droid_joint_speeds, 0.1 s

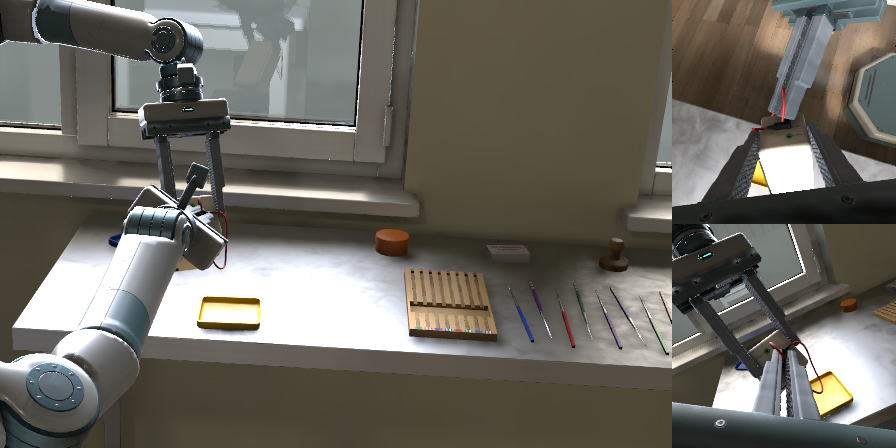R joints 66 -7 -74 84 -117 29 -149, 543 425 206, 9 96 -25, 83 -21 -51, 6. L joints -30 103 31 105 120 -67 -49, 532 461 202, 20 -40 -89, -91 -42 -2, 60. Torso joints 652. Camera 746 -1119 786, 0 94 -35, 100 2 6

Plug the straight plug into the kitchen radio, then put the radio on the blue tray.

[-0.01, 0.00, -0.01, -0.01, 0.00, -0.01, -0.01, 0.78, 0.00, 0.00, 0.00, 0.00, 0.00, 0.00, 0.00, 0.61, 0.000]
